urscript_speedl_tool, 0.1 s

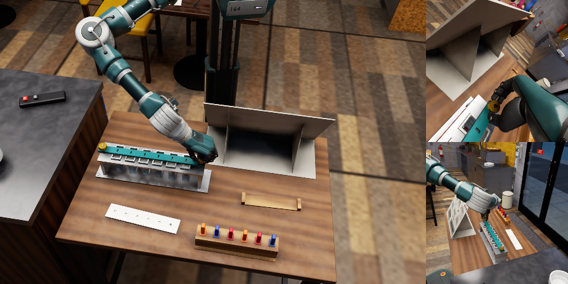R -3 970 776, 0 100 -1, 100 0 5, 23, tips 15 27 124, 24 65 125, 6 65 125, -10 43 56, -22 42 51. Base. Camera 1099, 3 75 66, 100 -4 0

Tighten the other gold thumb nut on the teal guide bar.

speedl(in_tool([-0.008, 0.002, 0.002, 0.03, 0.02, -1.83]), a=5)
rq_move(184)
set_thumb([0.000, 0.000, 0.000])
set_index([0.000, 0.010, 0.002])
set_middle([0.000, 0.000, 0.000])
set_ring([0.000, 0.000, 0.000])
set_little([0.000, 0.000, 0.000])
set_base([0.000, 0.000, 0.00])
